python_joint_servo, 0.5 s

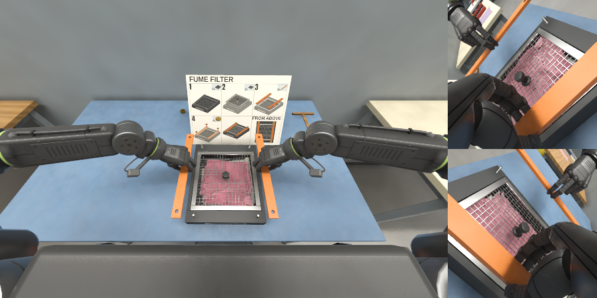R joints 89 67 -108 131 92 -41 -35, 366 -142 118, 11 0 -99, 0 100 0, 22, tips 12 21 104, 19 56 105, 5 56 105, -9 36 47, -18 35 43. L joints 95 65 -115 131 94 -38 -35, 366 138 119, 11 0 -99, 0 100 0, 22, tips 13 -22 104, 20 -57 105, 5 -57 105, -8 -36 47, -18 -35 43. Torso joints 773. Base. Head 0 55. Camera 125 0 582, 57 0 -82, 0 -100 0
right.servo_j([1.551, 1.172, -1.879, 2.284, 1.614, -0.718, -0.616])
right.gripper.move(0.022)
right.move_thumb(0.012, 0.021, 0.104)
right.move_index(0.019, 0.056, 0.105)
right.move_middle(0.005, 0.056, 0.105)
right.move_ring(-0.009, 0.036, 0.047)
right.move_little(-0.018, 0.035, 0.043)
left.servo_j([1.666, 1.142, -2.010, 2.285, 1.632, -0.659, -0.606])
left.gripper.move(0.022)
left.move_thumb(0.013, -0.022, 0.104)
left.move_index(0.020, -0.057, 0.105)
left.move_middle(0.005, -0.057, 0.105)
left.move_ring(-0.008, -0.036, 0.047)
left.move_little(-0.018, -0.035, 0.043)
torso.move(0.773)
base.move(0.000, 0.000, 0.000)
head.move(0.001, 0.960)

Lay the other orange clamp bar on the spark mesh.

right.servo_j([1.535, 1.099, -1.878, 2.253, 1.612, -0.714, -0.550])
right.gripper.move(0.007)
right.move_thumb(0.015, 0.046, 0.095)
right.move_index(0.018, 0.043, 0.101)
right.move_middle(0.005, 0.045, 0.100)
right.move_ring(-0.009, 0.035, 0.047)
left.servo_j([1.643, 1.055, -2.006, 2.260, 1.599, -0.638, -0.520])
left.gripper.move(0.007)
left.move_thumb(0.015, -0.047, 0.095)
left.move_index(0.018, -0.044, 0.101)
left.move_middle(0.005, -0.045, 0.100)
left.move_ring(-0.009, -0.036, 0.046)
